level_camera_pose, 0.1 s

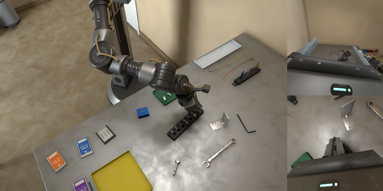R 162 810 523, 50 86 4, 7 0 -100, 10. L 166 315 966, 37 7 -93, -93 3 -37, 110. Camera 862, -8 80 60, 100 9 0
R540703381550586504507500400010 L541579491537507407407503463110

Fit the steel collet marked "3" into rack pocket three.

R541705381550586504507500400000
